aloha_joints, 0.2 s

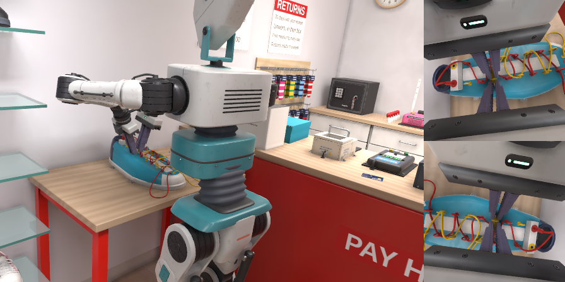R joints 93 17 -109 80 94 -58 -34, 541 -18 875, 14 20 -97, 98 11 17, 7. L joints 86 27 -103 88 89 -49 -27, 538 17 872, 18 -41 -90, -98 -9 -16, 8. Torso joints 382. Base. Camera -769 788 1357, 70 -67 -26, -67 -74 10
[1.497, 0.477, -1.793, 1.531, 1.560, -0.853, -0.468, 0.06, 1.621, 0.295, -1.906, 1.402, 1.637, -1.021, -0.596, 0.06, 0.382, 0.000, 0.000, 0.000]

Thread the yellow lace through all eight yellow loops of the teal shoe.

[1.497, 0.477, -1.793, 1.531, 1.560, -0.853, -0.468, 0.00, 1.621, 0.295, -1.906, 1.403, 1.636, -1.020, -0.596, 0.16, 0.382, 0.000, 0.000, 0.000]
